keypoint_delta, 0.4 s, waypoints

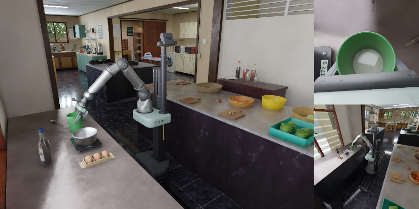R -650 615 1460, -50 79 -34, -56 0 83, 95. Base. Camera 712, 0 32 95, 100 0 0

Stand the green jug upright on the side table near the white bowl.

R505505504497501505504501495 B500500500
